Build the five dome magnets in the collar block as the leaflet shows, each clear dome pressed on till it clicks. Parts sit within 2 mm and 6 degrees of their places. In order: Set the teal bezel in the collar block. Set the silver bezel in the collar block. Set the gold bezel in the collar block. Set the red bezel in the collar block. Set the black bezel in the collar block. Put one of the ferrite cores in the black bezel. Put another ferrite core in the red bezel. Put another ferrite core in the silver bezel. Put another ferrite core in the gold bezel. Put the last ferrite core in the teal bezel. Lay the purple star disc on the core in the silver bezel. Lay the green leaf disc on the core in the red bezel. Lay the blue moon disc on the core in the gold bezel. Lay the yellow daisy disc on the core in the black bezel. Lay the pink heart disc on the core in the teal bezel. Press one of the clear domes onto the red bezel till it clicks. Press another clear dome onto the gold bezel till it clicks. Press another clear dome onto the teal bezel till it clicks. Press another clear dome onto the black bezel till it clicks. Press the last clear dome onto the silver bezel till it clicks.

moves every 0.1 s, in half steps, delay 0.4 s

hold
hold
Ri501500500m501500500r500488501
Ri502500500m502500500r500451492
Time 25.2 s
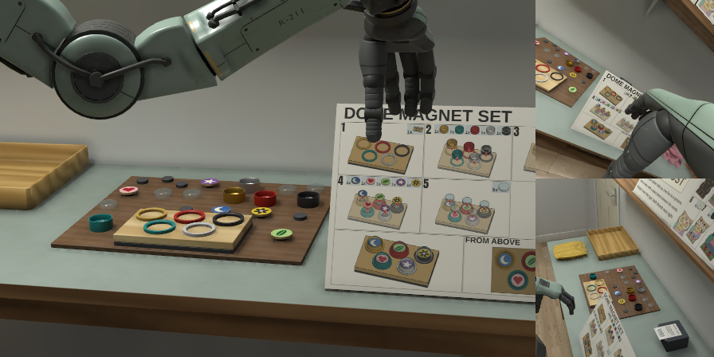C519 R535580540500600500538500592115t519487648i527625649m505626650r484626645e449553502

Ri503500500m502500500r502430465
Rm502500500r503439438
Rr504471444
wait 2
R498500501i500499500
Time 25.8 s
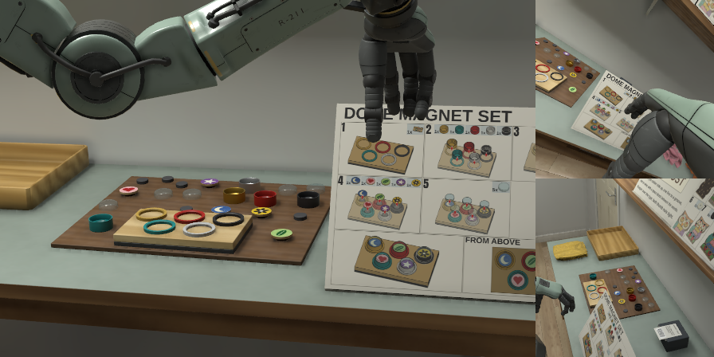C519 R535580540500600500538500592115t519487648i529625649m507626650r483577636e449553502

R487502505t500504501i500494501m500496500r500500499
R474504510t500507501i500491501m500493500
R450510521t500510501i500489500m500490500
R431512531501502502500t500510500i500489500m500489500
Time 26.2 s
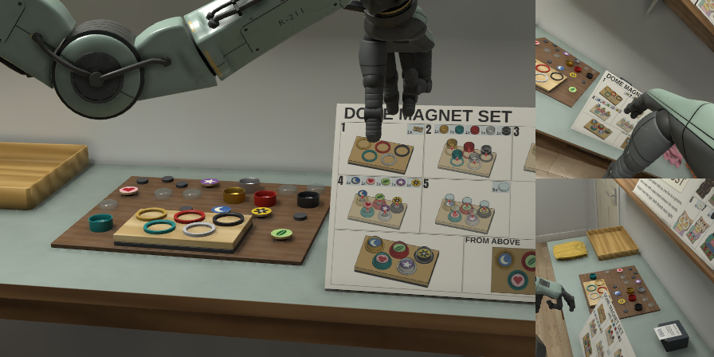C519 R535580540500600500538500592115t519487647i530625649m508626650r487548581e449553502

R415516536t500510500i501490500m500489500
R408516537500502500500t500511500i501490500m500489500
R408518540t500511500i500489500m500489500
R409518539499502503500t500511500i500489500m500489500
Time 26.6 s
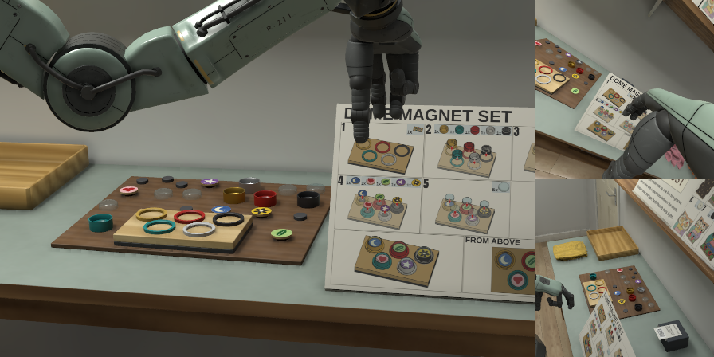C519 R531581541501600500538500592107t520492649i530617650m508621650r487548580e444559503

R409518539t500511500i500489500m500489500
R408518540501502502500t500510500i500495500m500490500
R407518538t500503500i500496500m500495500
R407518538499502503500t500502500m500496500
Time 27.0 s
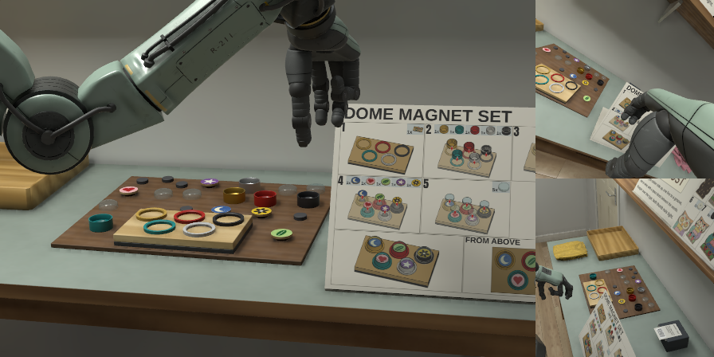C519 R512584549501600500540499592081t520505649i531604650m508607650r487548580e430572506

R409518539t500498500i500499500m500499500
R409518539t500507499i500496499m500496499r500500499
R409518539501502502500t500501500i500500499m501500500r499500500
R409516539t500502500i500499500m500499500
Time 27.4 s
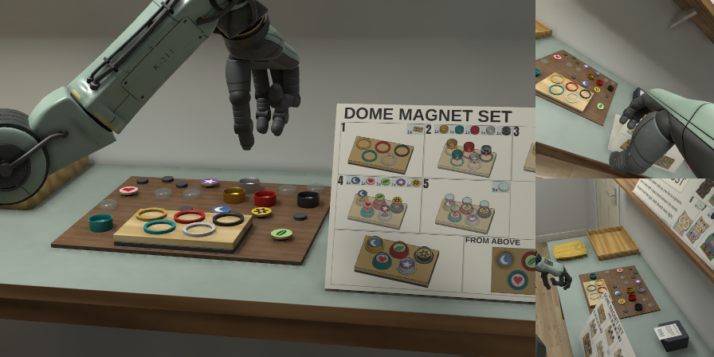C519 R489589559501600500542499591055t520519649i531593650m508593650r487548580e414581508

R408516537i500502500m500501500
R408518537500502500500i500501501
R409518539m500501500r501500500
R409518539t500501500
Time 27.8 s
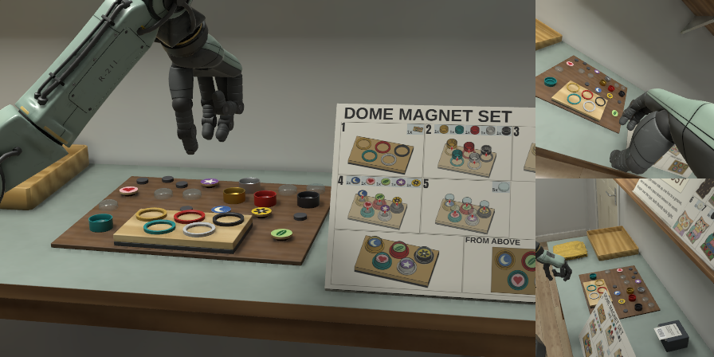C519 R471592566500600500543500590050t520521648i531590650m508590649r487548579e399588509

R408518537501502502500
R408516537
R409516539
R413516537501502502500
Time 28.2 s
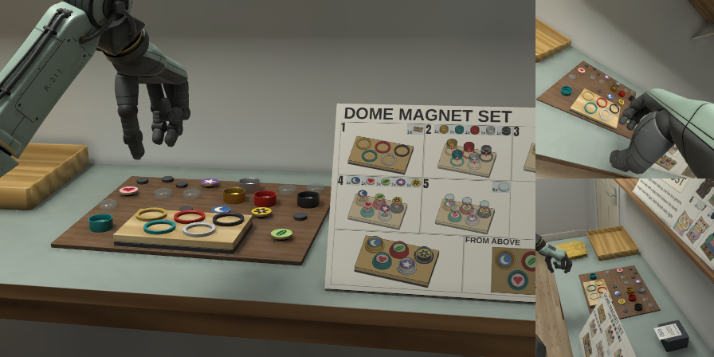C519 R448596576501600500545500590052t520520649i531591650m508591649r486548580e384591506

R425514530
R442512523
R461508517
R476504511
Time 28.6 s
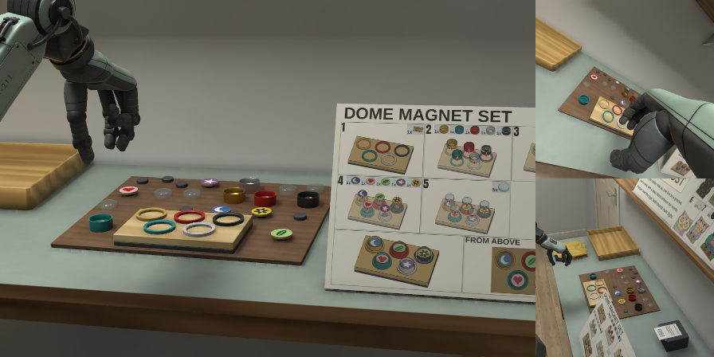C519 R428600584501600500546500589051t520521649i531591650m508591650r487548580e374593502

hold
R498500501
hold
hold
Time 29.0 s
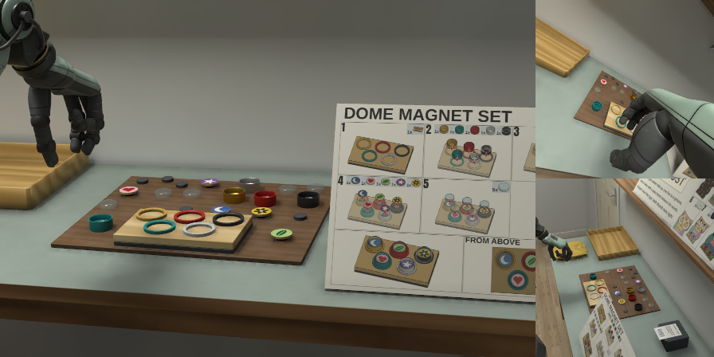C519 R415603590500600500547500588051t520521649i531591650m508591650r487548580e370593498

B503500501
B512500504
B525500508
B536500512
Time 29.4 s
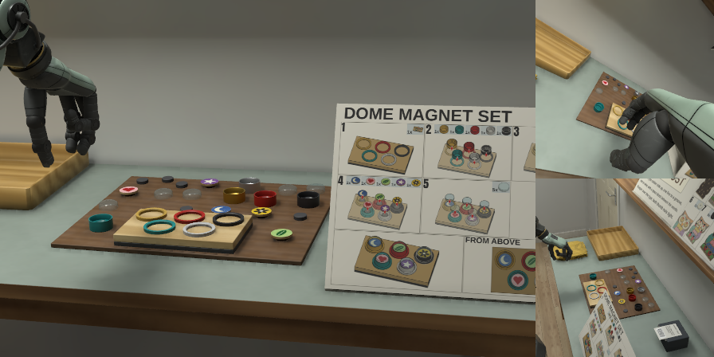C519 R413603590500600501546500589051t520521649i531591650m508591650r487548580e370593498

B545501515
B551501518
B553501517
B551501516
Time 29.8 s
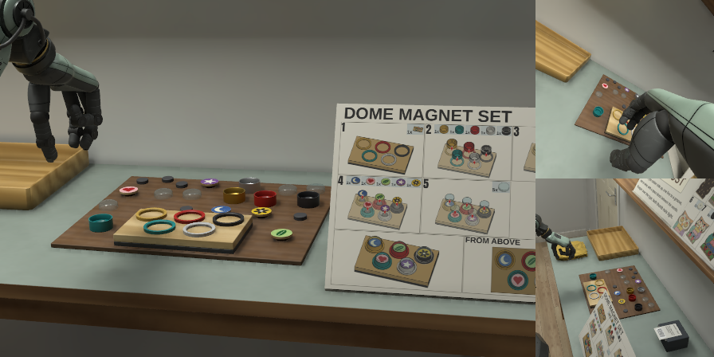C519 R414602597500600501545499589051t520521649i531591650m508591650r487548580e372593503

B545501514
B537500511
R498498496 B526500508
B514500505
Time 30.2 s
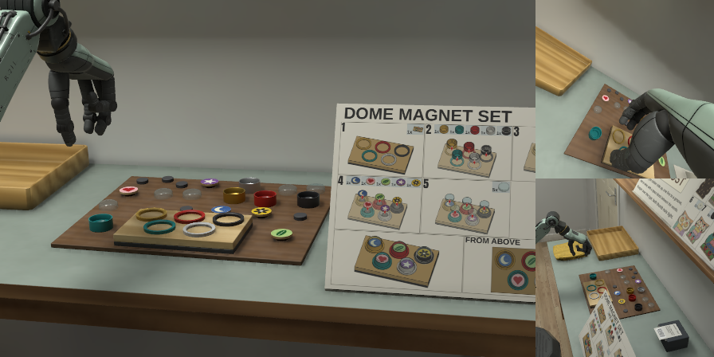C519 R416603619500600501541500591051t520521649i531591650m508591650r487548580e378593524

hold
hold
hold
hold
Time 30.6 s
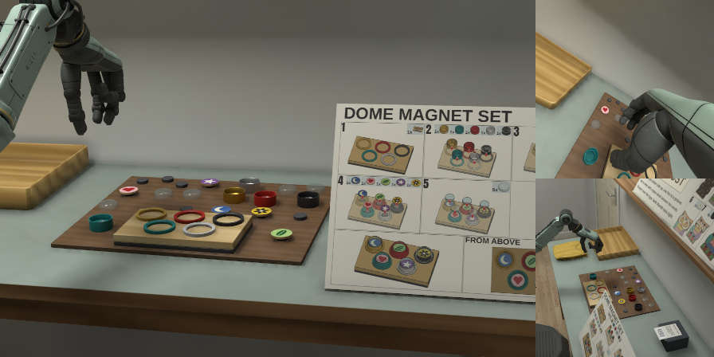C519 R417603638500600500537500593051t520521649i531591650m508591650r487548580e382593540

hold
hold
hold
hold
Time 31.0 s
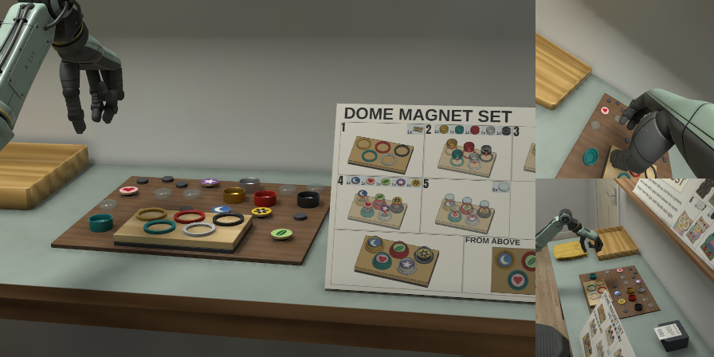C519 R416603637500600501537499593051t520521649i531591650m508591650r487548580e383593541

R500504500
R501516502e500516500
R500530500e501532502
R500542500e500540500
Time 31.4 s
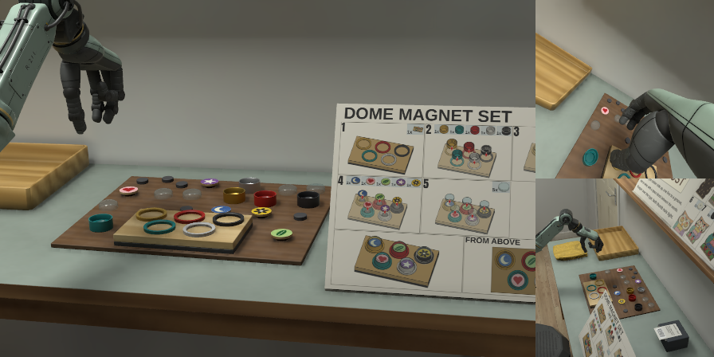C519 R416603637500600501537500593051t520521649i531591650m508591650r487548580e383593541

R500550500e498540494
R500550500e498540494
R500542500e499540498
R500538500e500540500
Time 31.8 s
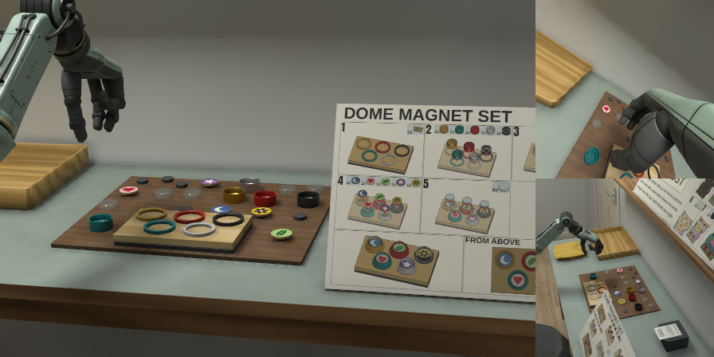C519 R417608637500600500537500593051t520521649i531591650m508591650r487548580e383597541

R500536500e500540500
R500538500e500540500
R500540500e500540500
R500540500e500540500
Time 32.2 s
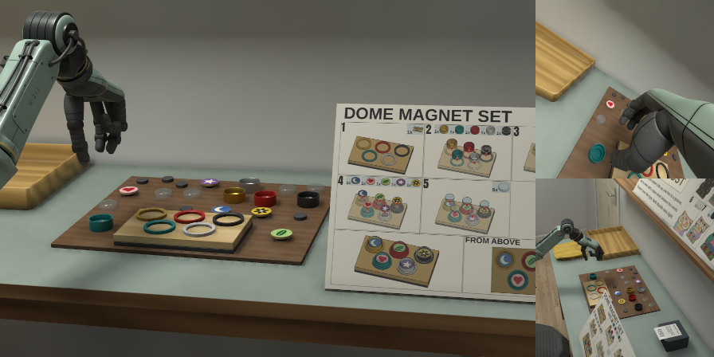C519 R417618637500600500537500593051t520521649i531591650m508591650r487548580e382606540

R500538500e500540500
R500532500e502540504
R500520500e503534507
hold
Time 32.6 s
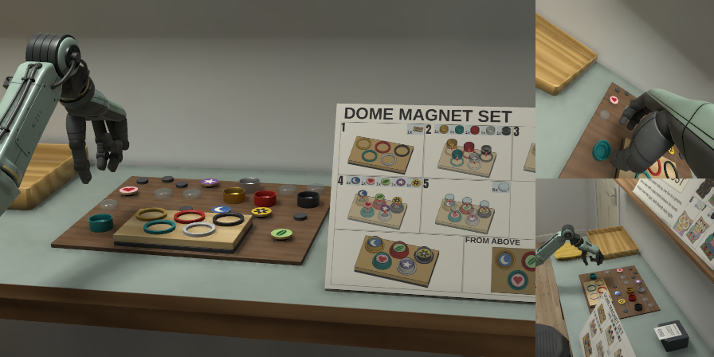C519 R417627637500600501537500593051t520521649i531591650m508591650r487548580e382615540

hold
hold
hold
R498514501
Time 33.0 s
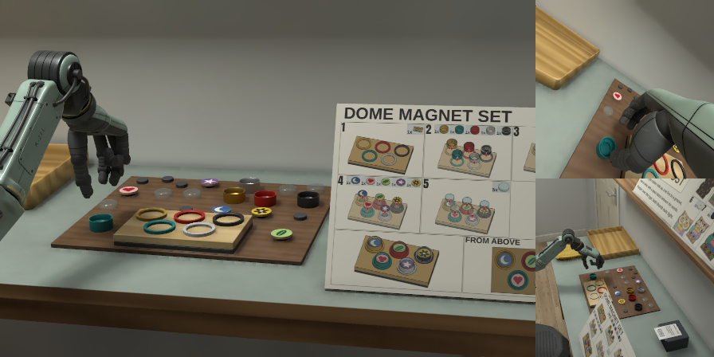C519 R417633637500600501537499593051t520521649i531591650m508591650r487548580e383623541

R496528502
R496542502
R496548502
R498540501500500500500
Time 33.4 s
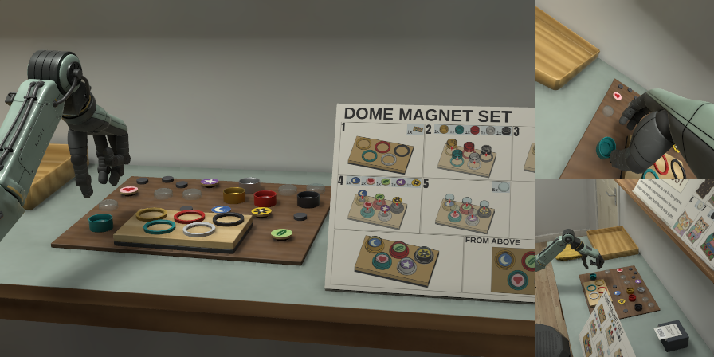C519 R417633637500600501537499593051t520521649i531591650m508591650r487548580e383623541

R500526500
R500512500
hold
hold
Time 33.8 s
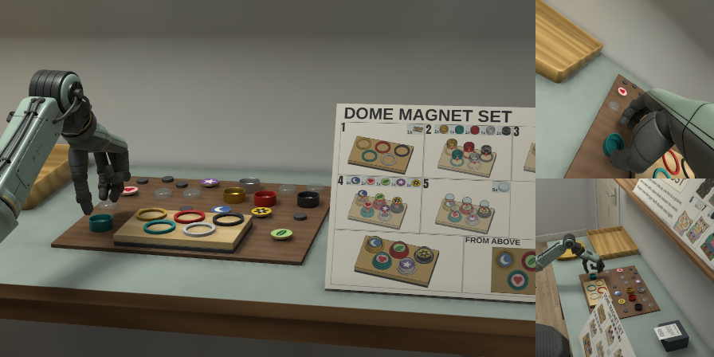C519 R416642638500600500537500593051t520521649i531591650m508591650r487548580e381623537

R499510498
R498520494t500502500i500497500m500499500
R498524494t500505500i500494500m500495500
R499522498i500494500
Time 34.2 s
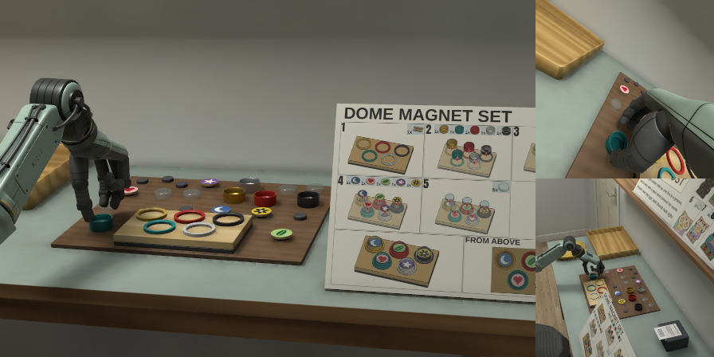C519 R416644638500600500537500593051t520521649i531591650m508591650r487548580e380623536

R500512500t500504500i500494500m500495500
Rt500504500i500494500m500495500
Ri500494500
Rt499500500i500498500m501500500
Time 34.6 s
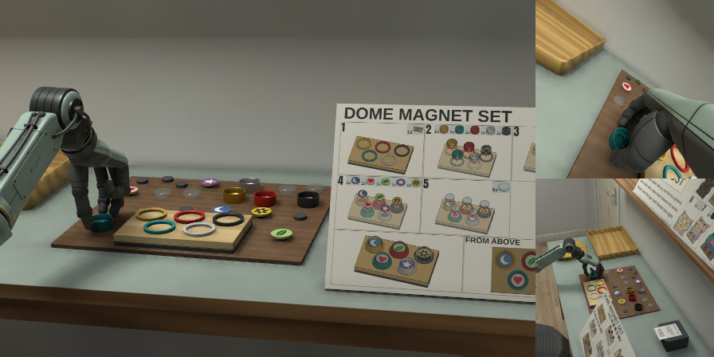C519 R415649637500600500537500593045t520524649i531587650m508589650r487548580e379623534

Rt500507499i499496499m500498499r500500499
Rt501514497i499494498m500495498r500500496
Rt502516497i499493498m499493498
R502490499t501512497i499494498m500495498r500500496
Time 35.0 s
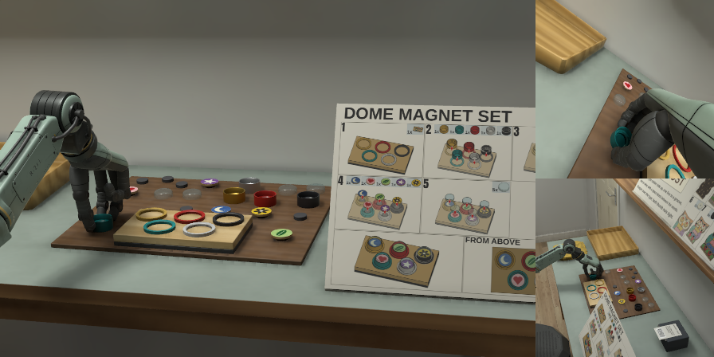C519 R415649637500600500537500593038t520526649i531582651m508585650r487548580e379623533

R506476498t501512497i499493498m500493498r500500497
R521462489t501512498r500500497
R540456476r500500497
R559462466t501514498r500501497
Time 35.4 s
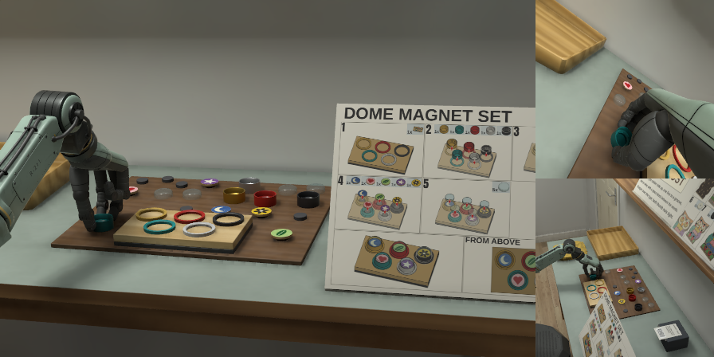C519 R415649637500600500537500593036t520528649i531581650m508585649r487549577e379623533

R574474460t502516497i499492499r500501497
R580486457t502518496i499492498m500492498r500501497
R576494459t502518496i499491498r500501497
R563502464m500491498
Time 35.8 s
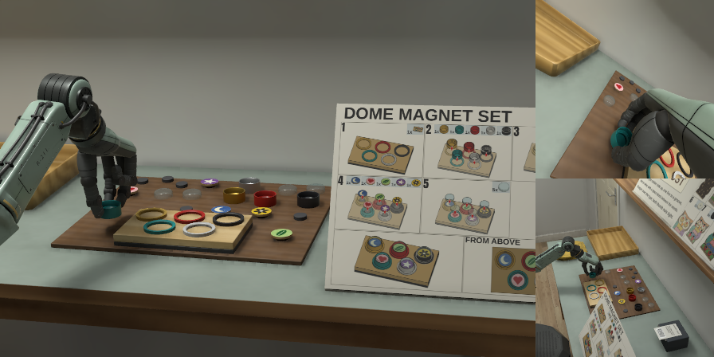C519 R422641633500600501537500593036t520527649i531580650m508584649r487549572e380623535

R549508473r499502498
R530510483
R516510491
Rt501515496i498493498m499492497
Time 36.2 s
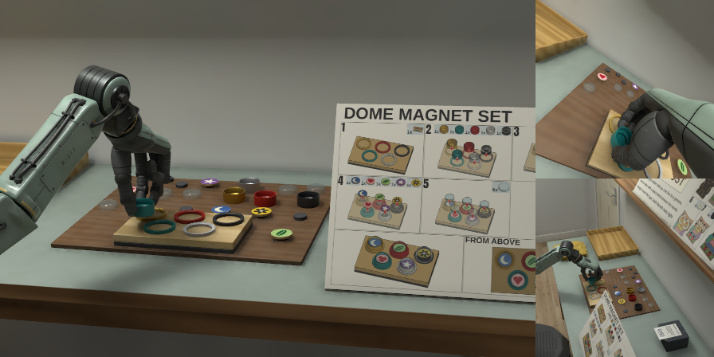C519 R437638625499600501537500593035t520528649i531580650m508584649r487550569e382623538

R502502499t501513498i499494499m499494498
hold
hold
R497506499
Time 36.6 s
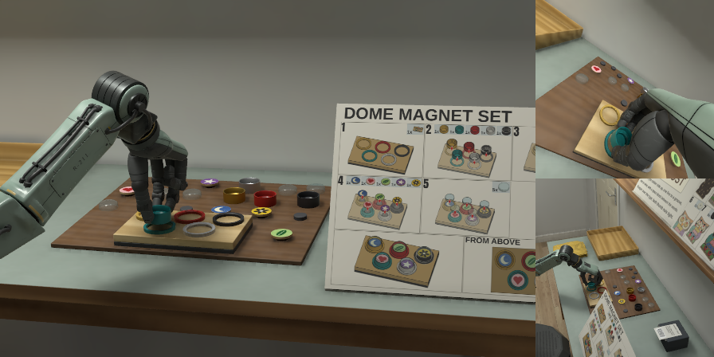C519 R445640621499600500537500593035t520528649i531580650m508584650r486552567e383623539

R497512499
R497514499
R500514500
R498510501
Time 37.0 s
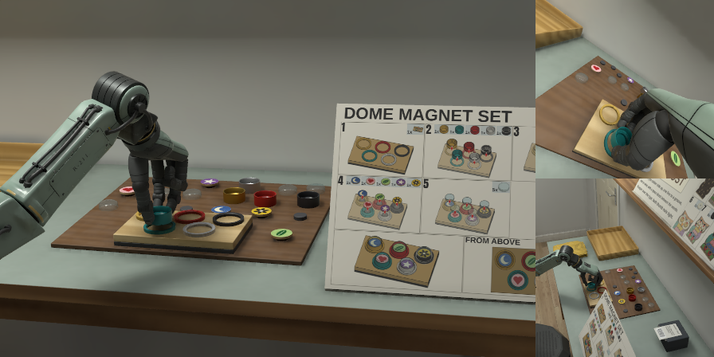C519 R445641621500600500537500593035t520528649i531580650m507584650r486552567e383623539

R498506501
R502504499
R504502498t501510498i499495499m500495499
Rt500503500i500499500m500498500
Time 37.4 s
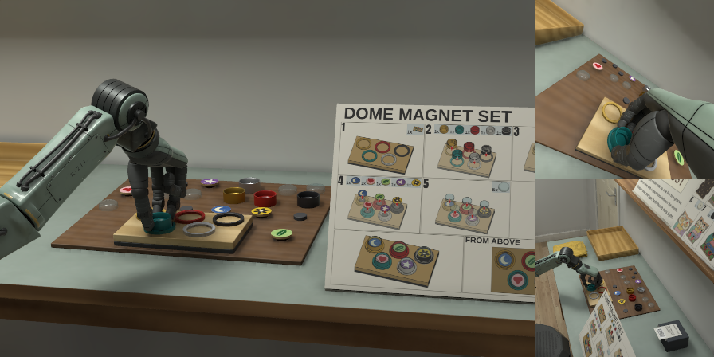C519 R444644621500600500537500593035t520528649i531580650m507584650r486552567e382623538

R499502498t500499500i500501500m500501500
hold
Ri500501500m500501500
Rt500499500i500501500m500502500
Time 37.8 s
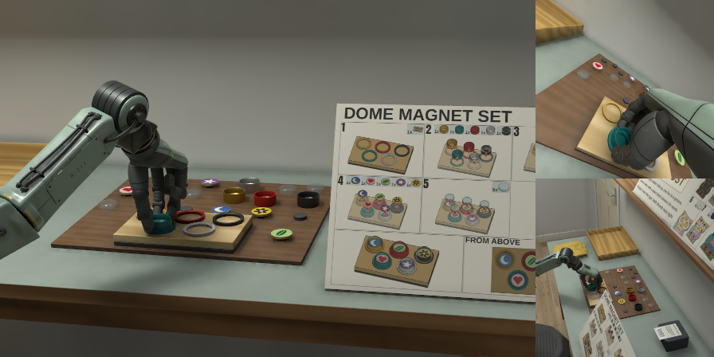C519 R444644621500600500537500593036t520527649i531580650m507584650r486552567e381623538

Rt500497500i500503500m500504500
Rt500495499i500507499m500507500r500498504
Rt500497500i499507500m501507501r501497507
Rt499500500i499504500m501506501r501497509
R501498502t499500500i499503500m501502500r500499507
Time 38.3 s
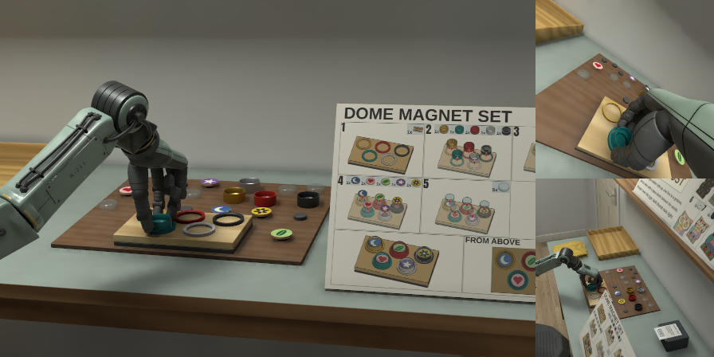C519 R444644620500600500537500593039t520525649i532582650m507585649r486552567e381623537

R501488502t500499500i500503500r500500505
R501478502m500499500r500500503
R508472514500504500500m500498500r500500502
R520474531500510500500
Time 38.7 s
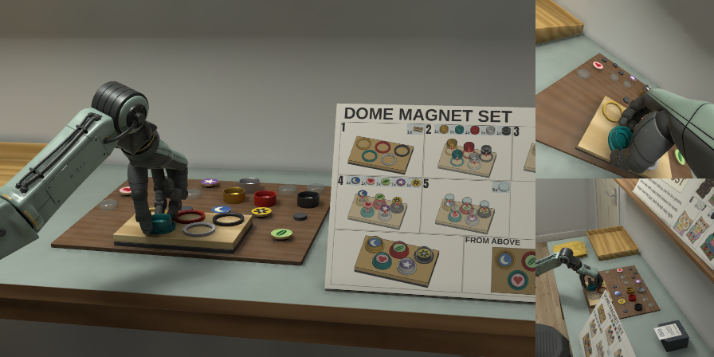C519 R444644620500600500537500593050t520522649i531588650m508593650r487549574e381623537

R534480553500514500500
R543486571500520500500
R549490579500522500500
R552494580499522498500
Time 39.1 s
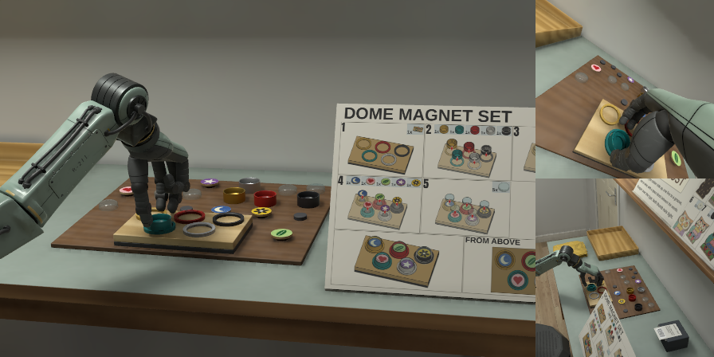C519 R445640622500600500538500592051t519521649i531591650m508592650r487548579e384623540

R552496580501524497500
R552498582502524499500
R552500582502524499500
R551504583501524497500
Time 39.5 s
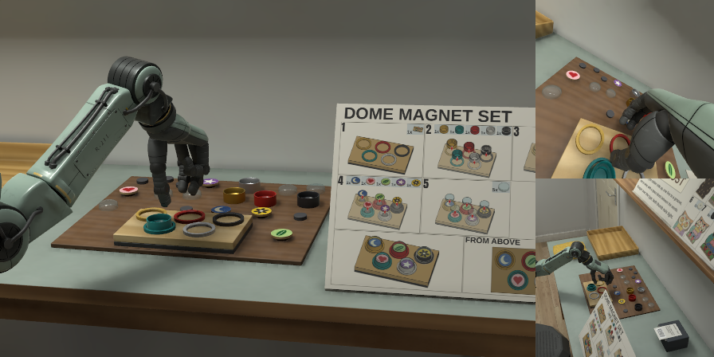C519 R453637634499600500549500587051t520521649i531591650m508591650r487549579e394622552

R550508581501522497500
R552510580501522497500
R551512578501524497500
R547516574501522497500
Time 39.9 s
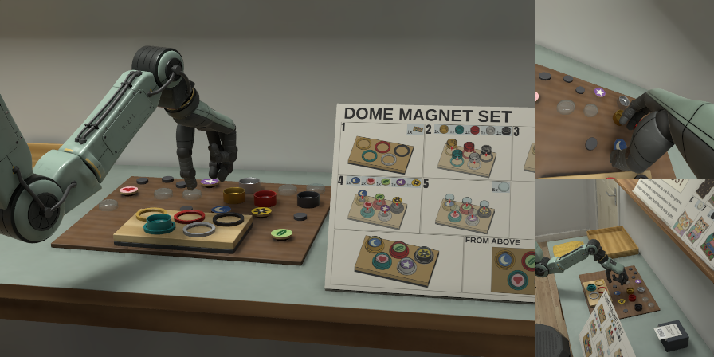C519 R466637654499600499566501575051t520521649i531591650m508591650r487549579e404616567

R538522560503518497500
R528526545503514497500
R515524526
R507518512502502499500
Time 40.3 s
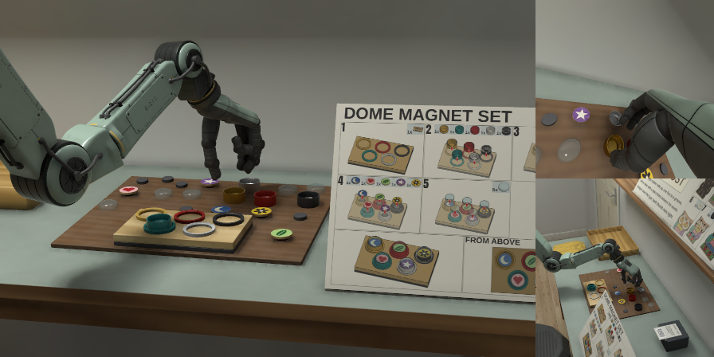C519 R477639672499600499578501563051t520521649i531591650m508591650r487549579e412607583

R503510503
hold
hold
hold
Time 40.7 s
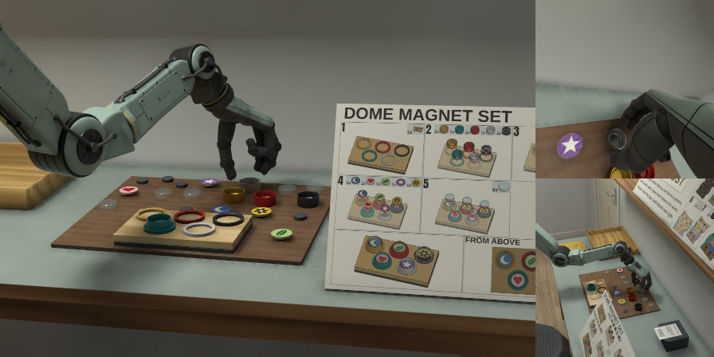C519 R483643682500600499584501554051t520521649i531591650m508591650r487549579e415601591

R500510500
R501518502t500502500i500498500m500498500
R501522502t500506500i500494500m500495500
R501518502
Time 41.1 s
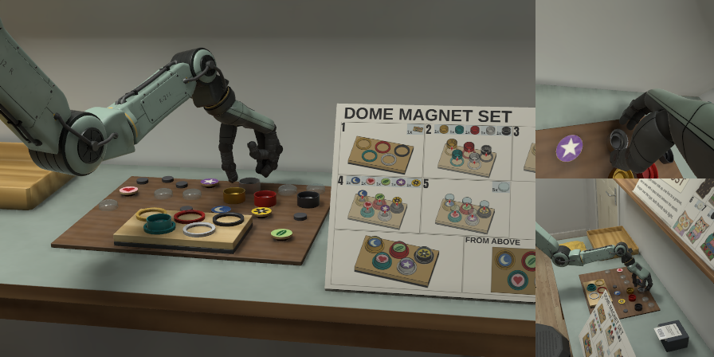C519 R484645683500600500584500554051t520521649i531591650m508591650r487549579e416600591

R499512498t500505500i500494500m500495500
Rt500505500i500494500m500495500
Ri500494500m499500500
Rt500501500i500499500m500499500
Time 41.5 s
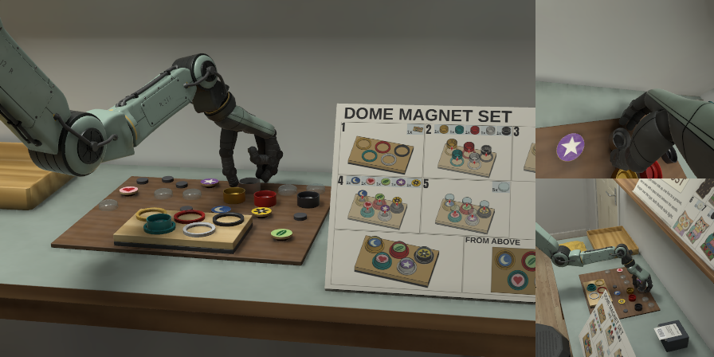C519 R484648684500600500584500554047t520523649i531589650m508589650r487549579e416601591

Rt500508498i499497499m500497499r500500499
Rt501514497i499494498m500493498r500500496
R500498500
R499488498t501513497i499493498m500492498r500500496
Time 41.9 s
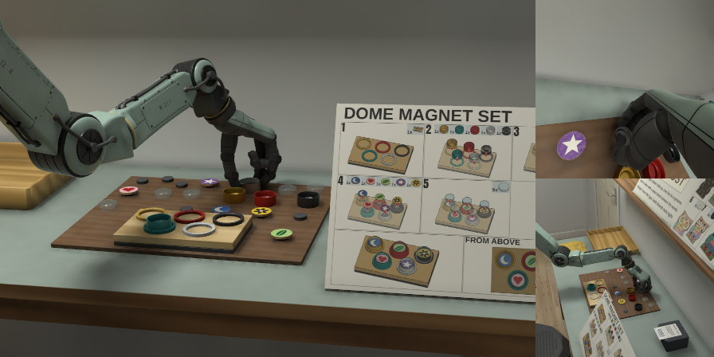C519 R484650683500600500584500554038t520527649i531582651m508586650r487549579e415601591

R499476492r500500497
R491464469t501514497r500500497
R483458444r500501497
R474464424t501515497i499493499r500501497
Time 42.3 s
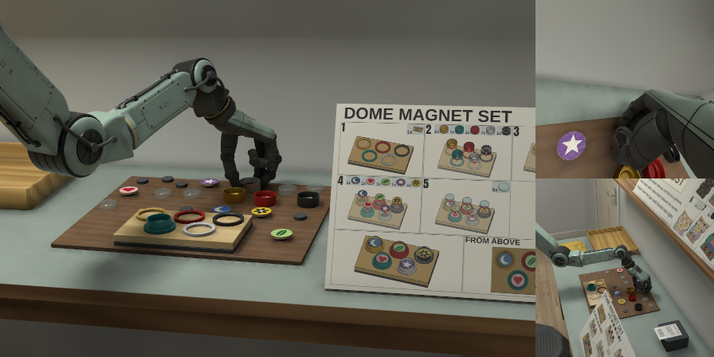C519 R484649683500600500584500554036t520528649i531582650m508585650r487549576e415601591

R471474412t501517496i499492498m499491497r500501497
R472484408t501519496i499491498r500501497
R471488406
R469492407r500501498
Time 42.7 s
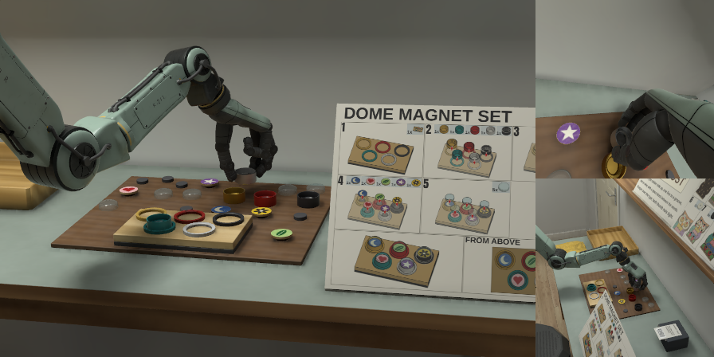C519 R481641675501600500584499554036t520528649i531582650m508585650r487549572e413605586

R469496407r500501499
R470500404
R470502404
R470504409
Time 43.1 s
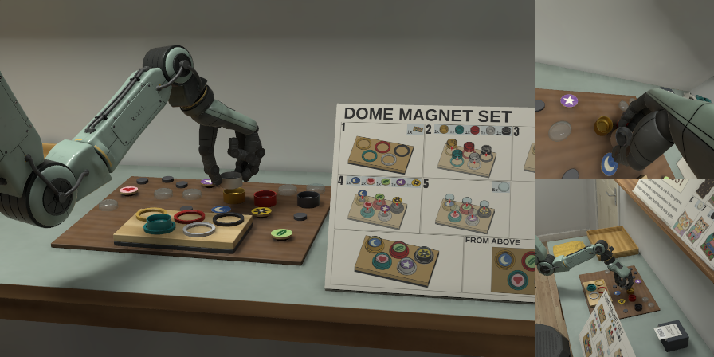C519 R475637654501600501584499554036t519528649i531582650m508584650r486551569e406614572

R473508411
R476512423
R479514441
R488516462
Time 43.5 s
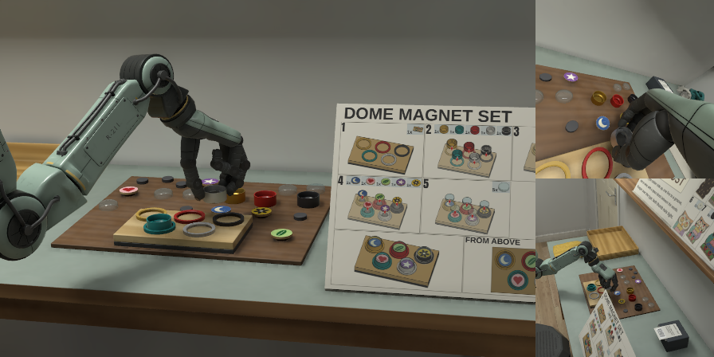C519 R468637633501600501584499554036t519528649i531582650m508584650r486551568e397620557

R494514481
R499508492
hold
hold
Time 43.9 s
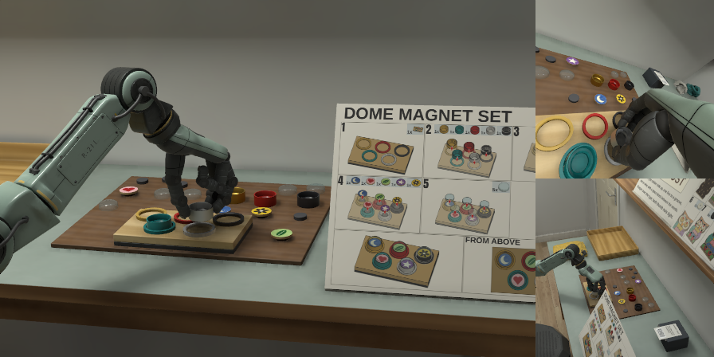C519 R464639619500600501584499554036t519528649i531582650m508584650r486551568e388623545

hold
R498506501
R498512501
R498516501
R498514501
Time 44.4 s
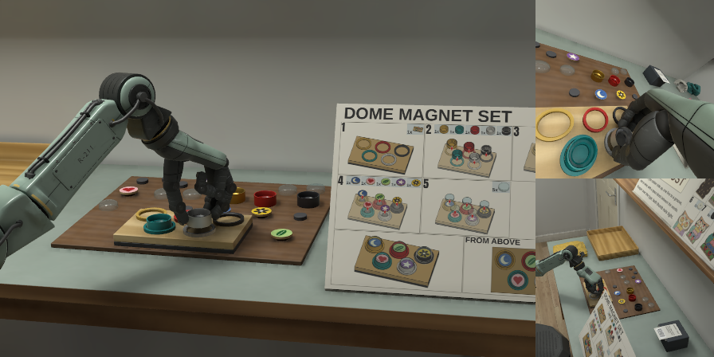C519 R463641616500600500584500554036t519528649i531582650m508584650r486551568e386623542

R498510501
R498508501
R500506500
R501506497t502514497i499494499m500493498
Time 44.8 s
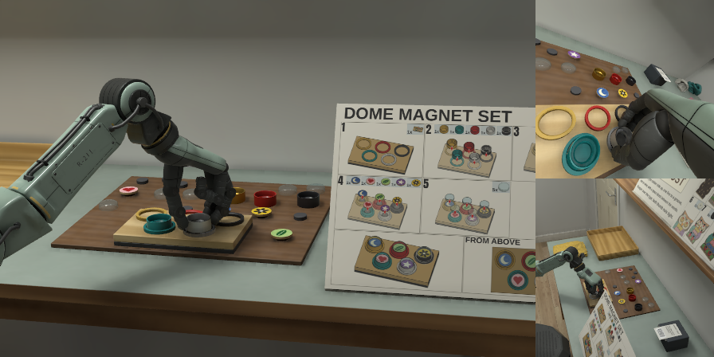C519 R463643616500600500584500554036t519528649i531582650m508584650r486551568e386623542

Rt501505499i500498499m500498499
Rt499500500i500501500m500501500
R500504500t499500500
R500504500t499500500i500501501m500501501
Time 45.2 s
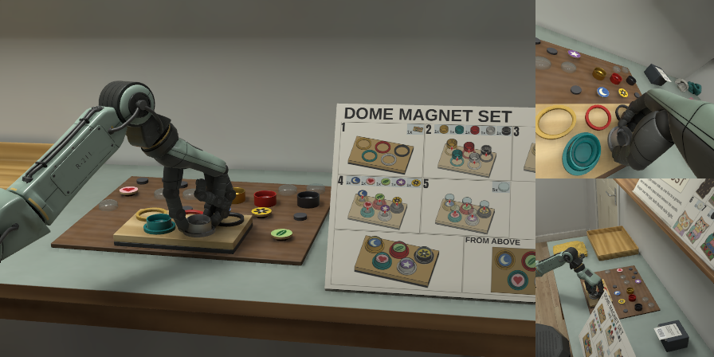C519 R463644616500600500584500554035t519528649i531581650m507584650r486551568e385623541

Rt500500499i500502500m500502500
Rt500498499i500505500m500504500
Rt501497499i500507500m500506500
Rt501497500m500506501
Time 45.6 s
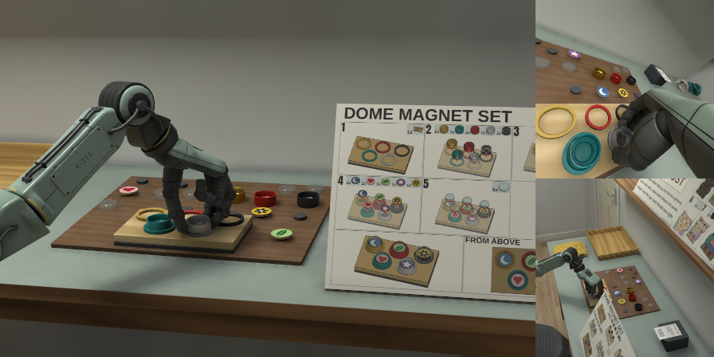C519 R463644616500600500584500554038t518526649i531582649m507585649r486551568e385623541

R500502500m500506501r500500501
R500492500t500498500i500503500m500508501r500498505
R502480504t500498500m501504500r500499506
R507472521500496500500m501499500r500499506
R512472543500490500500r500499506
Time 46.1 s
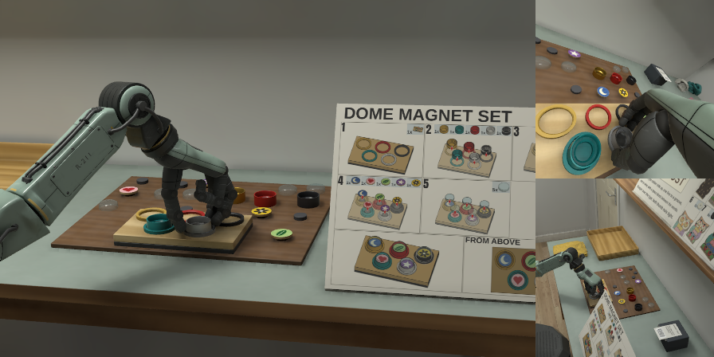C519 R463644616500600500584500554046t519523648i531588650m507588649r486551568e385623541

R517478566500486500500m500497500r500499505
R523486584500482500500r500499504
R524492592500480500500i500501500
R525496594500478500500
